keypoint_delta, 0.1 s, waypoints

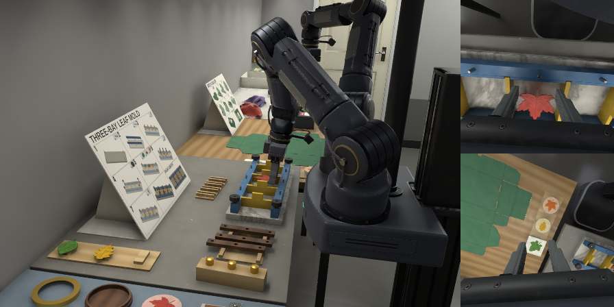R 312 257 1762, 0 100 0, 25 0 -97, 36. L 154 506 1323, -10 100 2, -22 0 -98, 60. Base. Camera 570, 1 31 95, 100 -3 0

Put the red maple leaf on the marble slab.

R500500499500499501500500501 L500504500501500503497500495 B500500500
